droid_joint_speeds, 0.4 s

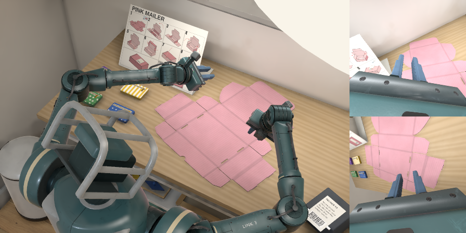R joints 82 42 -68 80 93 -79 34, 589 -183 930, 23 42 -88, 8 -91 -42, 27. L joints 101 23 -107 73 57 -34 30, 726 73 973, 82 -28 -50, -50 -78 -38, 21. Torso joints 290. Base. Camera -535 -647 2340, 55 39 -74, 53 -85 -5

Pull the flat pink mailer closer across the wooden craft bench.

[0.18, -0.31, -0.20, 0.02, -0.15, -0.40, 0.39, 0.76, 0.00, 0.00, 0.00, 0.00, 0.00, 0.00, 0.00, 0.81, 0.000, 0.000, 0.000, 0.000]
